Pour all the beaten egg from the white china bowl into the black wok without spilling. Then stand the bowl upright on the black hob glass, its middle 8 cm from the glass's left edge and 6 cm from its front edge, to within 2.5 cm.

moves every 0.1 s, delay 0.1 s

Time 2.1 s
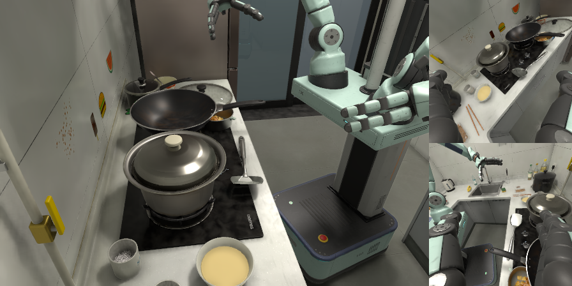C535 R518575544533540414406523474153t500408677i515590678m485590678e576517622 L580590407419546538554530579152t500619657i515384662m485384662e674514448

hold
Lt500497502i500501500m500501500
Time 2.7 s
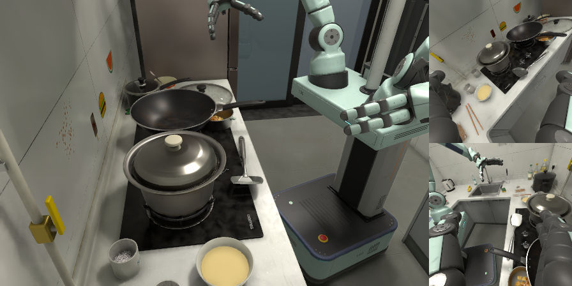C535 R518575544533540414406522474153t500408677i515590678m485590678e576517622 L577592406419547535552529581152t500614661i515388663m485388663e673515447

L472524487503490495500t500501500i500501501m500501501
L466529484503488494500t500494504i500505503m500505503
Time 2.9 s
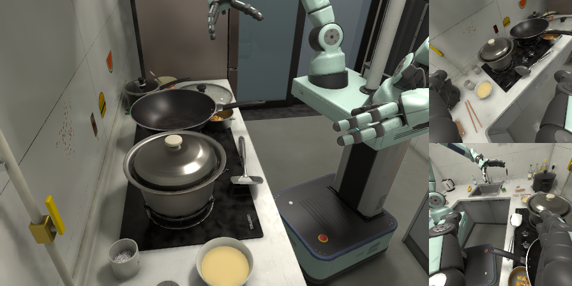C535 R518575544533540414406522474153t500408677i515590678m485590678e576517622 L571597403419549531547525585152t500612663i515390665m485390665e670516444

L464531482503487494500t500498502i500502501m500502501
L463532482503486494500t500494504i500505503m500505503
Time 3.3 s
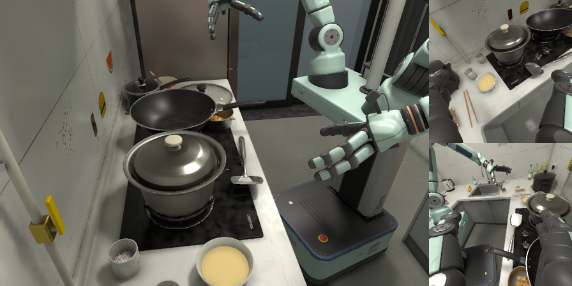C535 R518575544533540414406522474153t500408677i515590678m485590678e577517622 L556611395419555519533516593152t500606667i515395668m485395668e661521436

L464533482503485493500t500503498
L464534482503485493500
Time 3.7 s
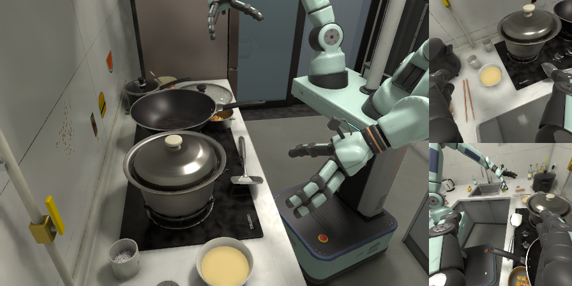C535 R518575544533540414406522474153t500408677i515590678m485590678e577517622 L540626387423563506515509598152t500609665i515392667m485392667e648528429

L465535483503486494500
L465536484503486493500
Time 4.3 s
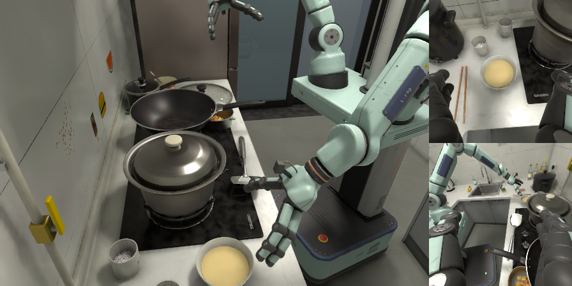C535 R518575544533540414406522474153t500408677i515590678m485590678e577517622 L519650377433574490487502599152t500609665i515392667m485392667e619543428

L475535489502488494500
L480530493501490495500
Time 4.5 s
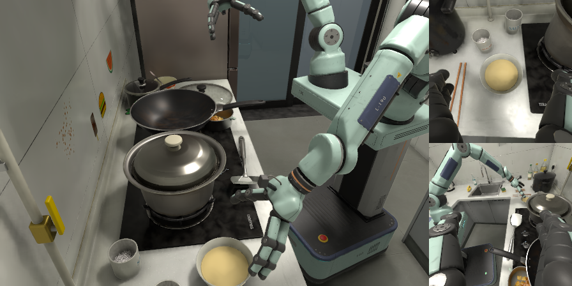C535 R518575544533540414406522474153t500408677i515590678m485590678e577517622 L513657374438577486478500598152t500609665i515392667m485392667e609549431

L487522496501493497500
L492514497500495498500
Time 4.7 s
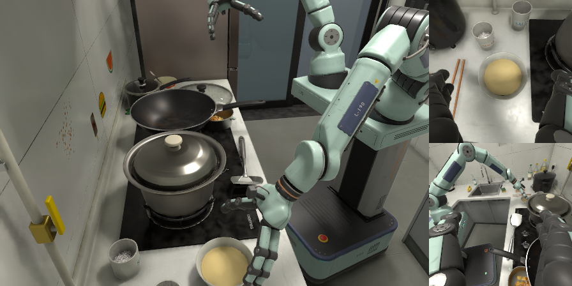C535 R518575544533540414406523474153t500408677i515590678m485590678e577517622 L510662374441579484473500596152t500609665i515392667m485392667e603554433

L497508498500497499500
L498503500
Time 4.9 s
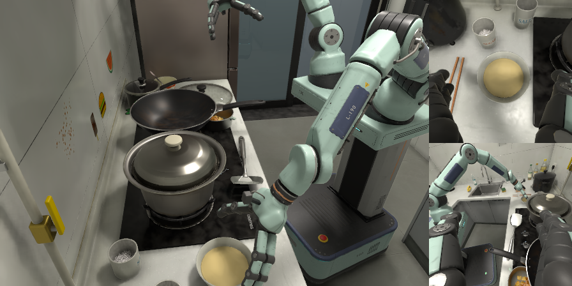C535 R518575544533540414406522474153t500408677i515590678m485590678e576517622 L509664373442579482471500596152t500609665i515392667m485392667e601555434

hold
hold
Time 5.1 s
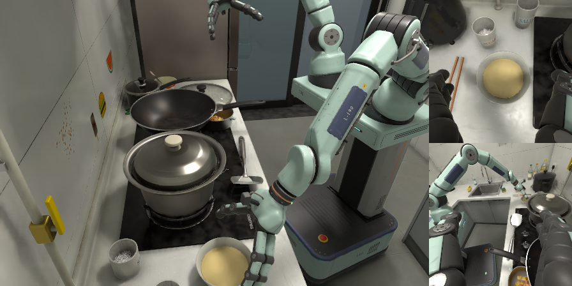C535 R518575544533540414406522474153t500408677i515590678m485590678e576517622 L509665373442579482471500596152t500609665i515392667m485392667e601555434

Li500501501m500501501
L500502500t500497502i500505503m500505503
L499506500t500493505i500508506m500508506
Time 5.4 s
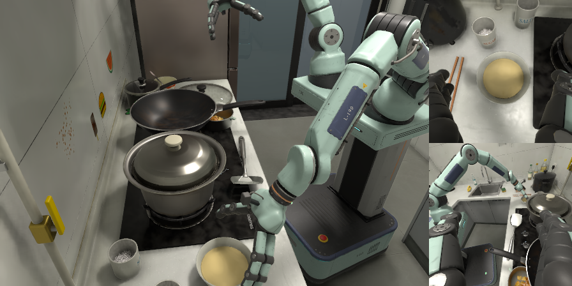C535 R518575544533540414406523474153t500408677i515590678m485590678e576517622 L509665373442579482471500596152t500609665i515393667m485393667e601556434

L496513499t500490507i500511507m500511507
L494518499t500490507i500511507m500511507
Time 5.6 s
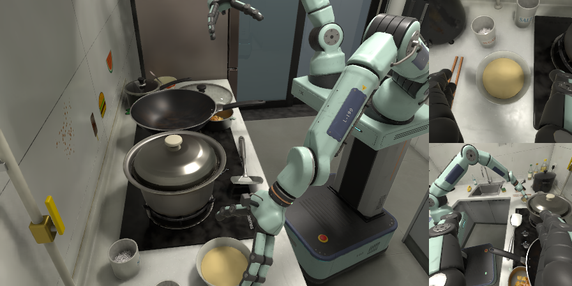C535 R518575544533540414406522474153t500408677i515590678m485590678e576517622 L509667373442579482471500596152t500604669i515399672m485399672e600557433

L492521499t500490506i500505503m500505503
L492520498t500497502i500504503m500504503
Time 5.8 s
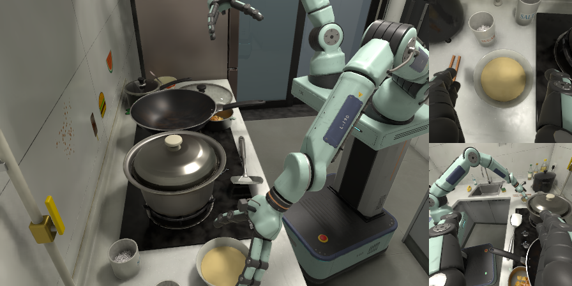C535 R518575544533540414406523474153t500408677i515590678m485590678e576517622 L507672373442579482471500596152t500598673i515404675m485404675e599561432

L493518498t500498501i500503502m500503502
L494515498t500499501
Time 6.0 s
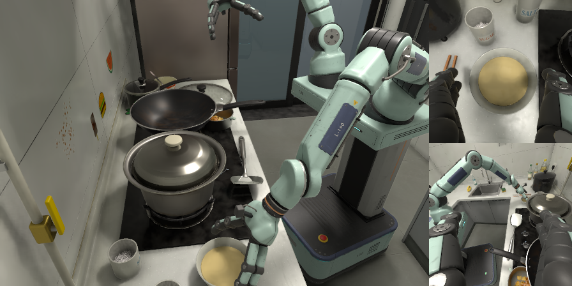C535 R518575544533540414406523474153t500408677i515590678m485590678e576517622 L505676372442579482471500596152t500596674i515405676m485405676e597565431

L495511499t500498502
L497507499t500497501i500505502m500505502
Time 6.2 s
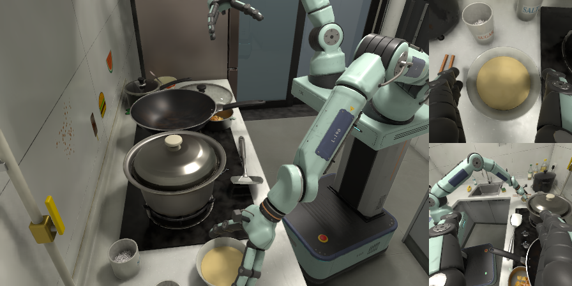C535 R518575544533540414406523474153t500408677i515590678m485590678e576517622 L504679372442579482471500596152t500596675i515407677m485407677e596568431

Lt500499500i500501500m500501500
Lt500499500
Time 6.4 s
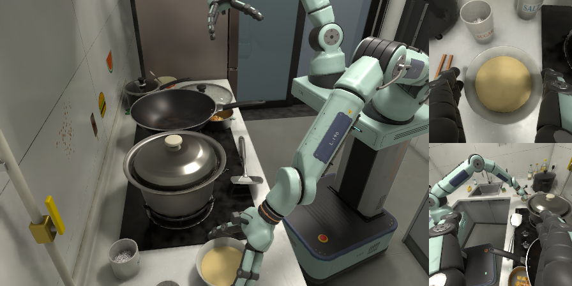C535 R518575544533540414406523474153t500408677i515590678m485590678e576517622 L504679372442579482471500596152t500594675i515409677m485409677e596569431

hold
Li500499500m500499500
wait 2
Lt500495502i500501501m500501501
Lt500492501i500504501m500504501
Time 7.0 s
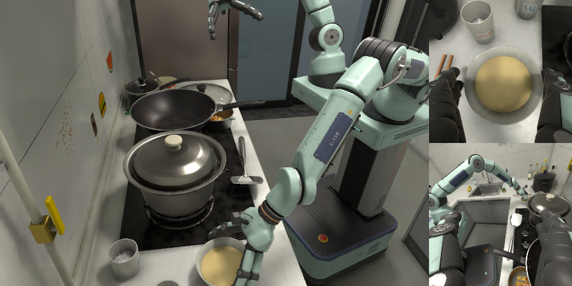C535 R518575544533540414406523474153t500408677i515590678m485590678e576517622 L504679372442579482471500596152t500594675i515407677m485407677e596568431

Li500506501m500506501
Lt500500501
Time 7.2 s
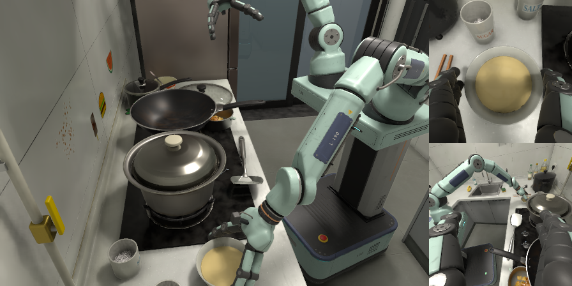C535 R518575544533540414406523474153t500408677i515590678m485590678e576517622 L504679372442579482471500596152t500589676i515410678m485410678e596568431

Lt500503500i500505500m500505500
Li500504500m500504500
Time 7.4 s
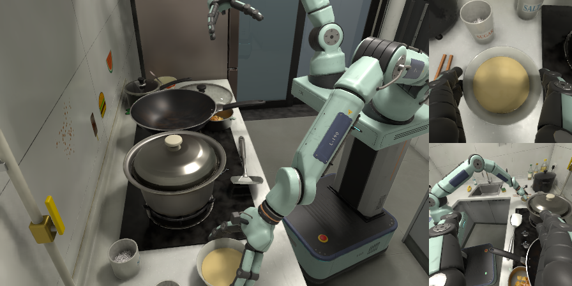C535 R518575544533540414406523474153t500408677i515590678m485590678e576517622 L504679372442579482471500596152t500589677i515414678m485414678e596568431

Li500504500m500504500
Li500504500m500504500
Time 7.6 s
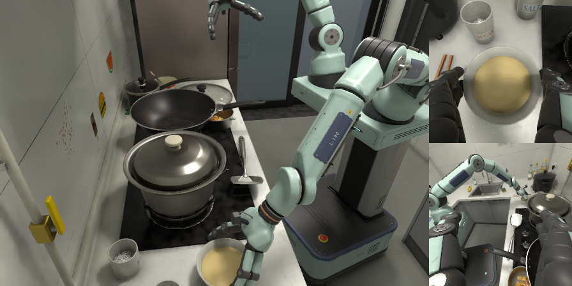C535 R518575544533540414406523474153t500408677i515590678m485590678e576517622 L504679372442579482471500596151t500590677i515417678m485417678e596568431

Li500504500m500504500
Li500504499m500504499
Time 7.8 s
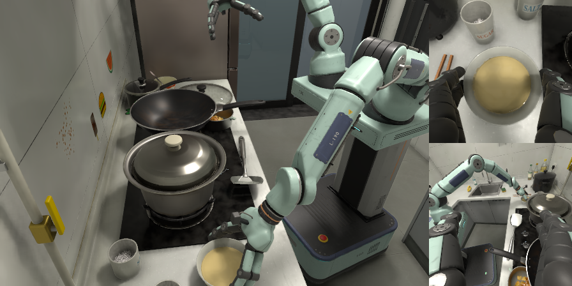C535 R518575544533540414406523474153t500408677i515590678m485590678e576517622 L504679372442579482471500596149t500590676i515419678m485419678e596568431

Li500504499m500504499
Li500504500m500504500
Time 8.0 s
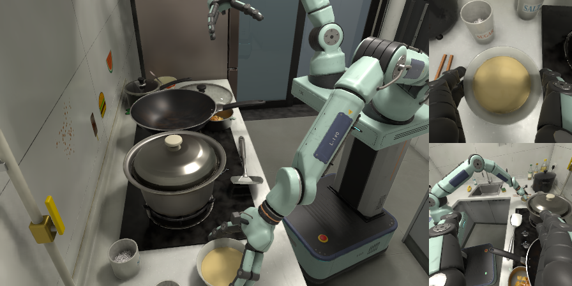C535 R518575544533540414406523474153t500408677i515590678m485590678e576517622 L504679372442579482471500596146t500590676i515422678m485422678e596568431

Li500499500m500501500
Lt500487504i500509502m500509502
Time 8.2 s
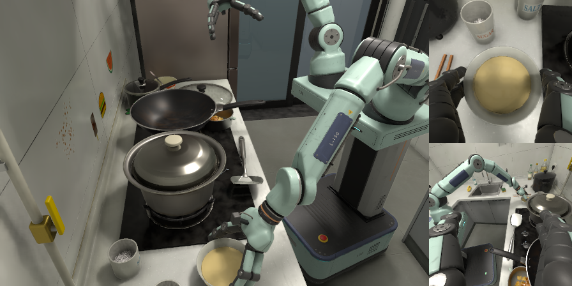C535 R518575544533540414406523474153t500408677i515590678m485590678e576517622 L504679372442579482471500596145t500591676i515423678m485423678e596569431

Lt500474506i500519503m500518503
Lt500464507i500528503m500527503
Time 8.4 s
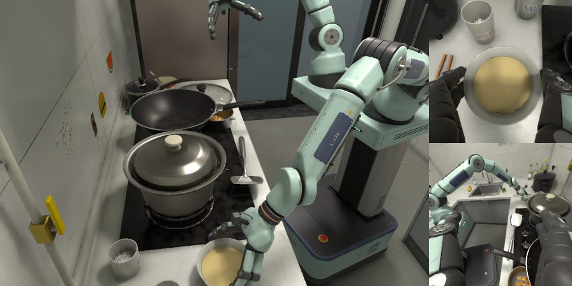C535 R518575544533540414406523474153t500408677i515590678m485590678e576517622 L504679372442579482471500596142t500588677i515423678m485424678e596568431

Lt500467506i500528503
Lt500467504i500530502m500529502
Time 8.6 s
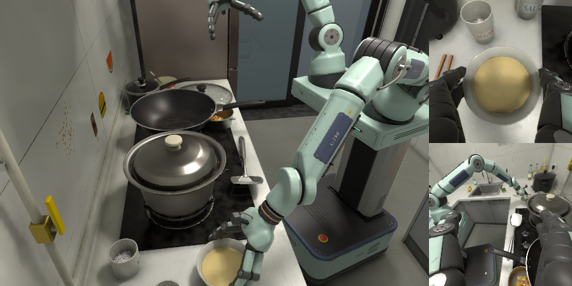C535 R518575544533540414406523474153t500408677i515590678m485590678e576517622 L504679372442579482471500596139t500585678i515423678m485424678e596568431

hold
L500497500
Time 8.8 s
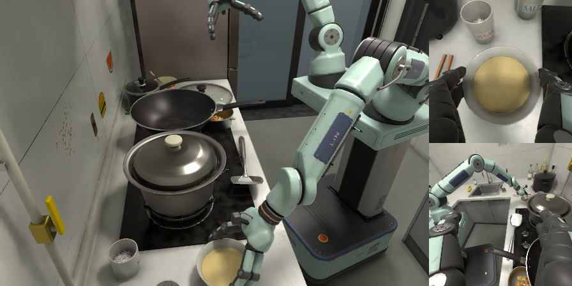C535 R518575544533540414406523474153t500408677i515590678m485590678e576517622 L504679372442579482471500596139t500585677i515423678m485425678e596569431

L500494500
L500488500
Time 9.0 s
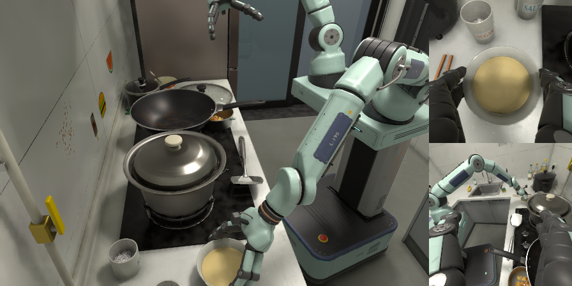C535 R518575544533540414406523474153t500408677i515590678m485590678e576517622 L504679372442579482471500596139t500586677i515424678m485425678e596568431

L500482500
L500478500
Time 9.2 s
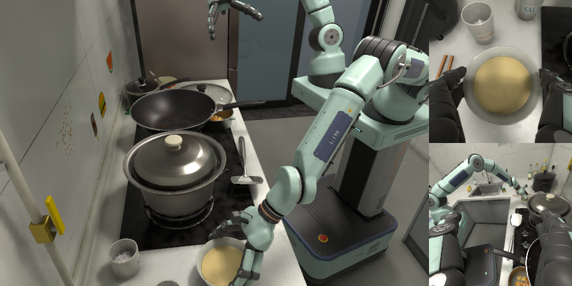C535 R518575544533540414406523474153t500408677i515590678m485590678e576517622 L504677372442579482471500596139t500586677i515424678m485425678e596566432

L501477500
L501481500
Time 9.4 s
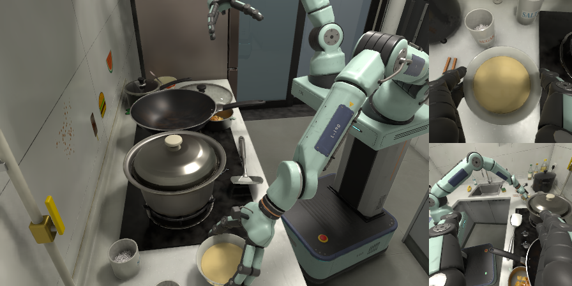C535 R518575544533540414406523474153t500408677i515590678m485590678e576517622 L504672372442579482471500596139t500586677i515424678m485425678e597563433

L501487500
L500494501
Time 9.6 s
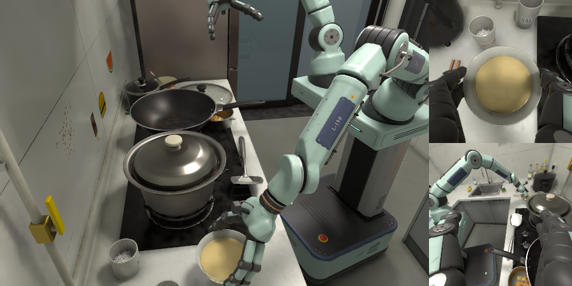C535 R518575544533540414406523474153t500408677i515590678m485590678e576517622 L504669372442579482471500596139t500586677i515424678m485425678e597561434

hold
hold
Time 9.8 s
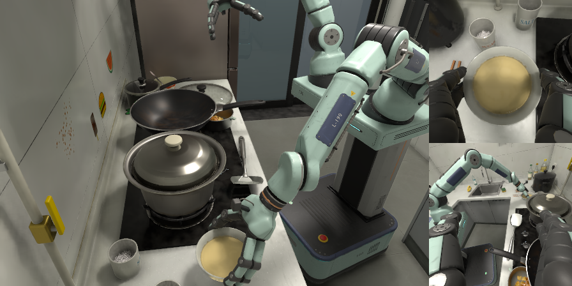C535 R518575544533540414406523474153t500408677i515590678m485590678e576517622 L504668372442579482471500596139t500586677i515424678m485425678e597561434

hold
L503496502
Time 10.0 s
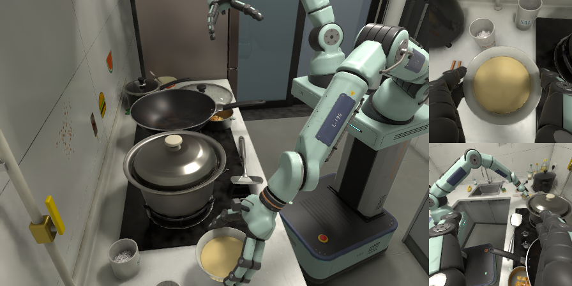C535 R518575544533540414406523474153t500408677i515590678m485590678e576517622 L504668372442579482471500596139t500586677i515424678m485425678e597561434

L506494505
L510489510
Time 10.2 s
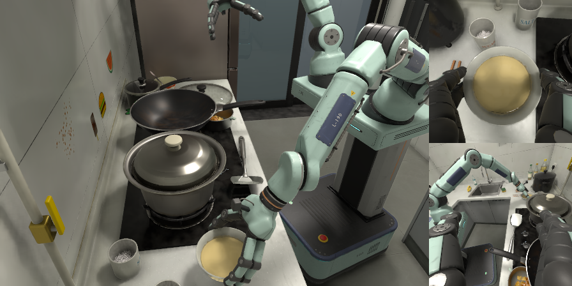C535 R518575544533540414406523474153t500408677i515590678m485590678e576517622 L505668372442579482471500596139t500586677i515424678m485425678e598560434

L513486514
L517482519500501500500
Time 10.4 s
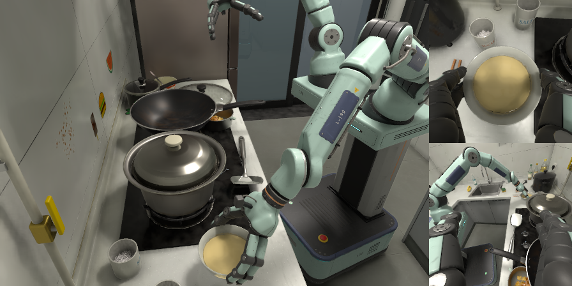C535 R518575544533540414406523474153t500408677i515590678m485590678e576517622 L507665374442579482471500596139t500586677i515424678m485425678e601555435

L522478523500502499500
L525474529501503499500
